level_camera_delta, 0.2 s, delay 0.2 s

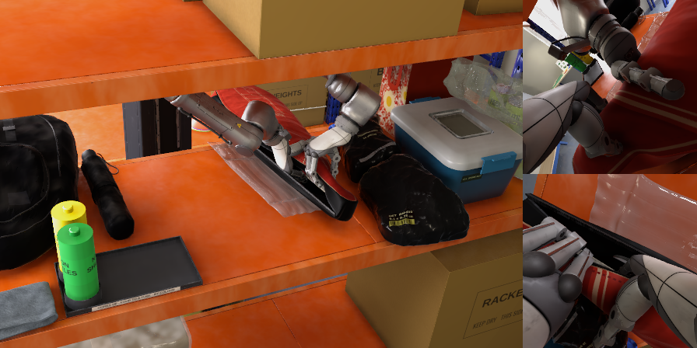R 202 964 1540, 89 23 39, -19 97 -14, 104, tips 8 -15 131, 14 109 135, 3 113 136, -12 116 131. L 202 959 1441, 4 98 -17, 93 3 37, 27, tips 12 -11 134, 25 -56 135, 7 -52 136, -11 -58 131. Base. Camera 1064, 3 55 83, 100 -5 0

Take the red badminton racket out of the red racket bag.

R501502501500497502500t500501500i498498500m503503499r500500500 L500504501500500501485t502481498i499505498m499505498r500502499 B500500500
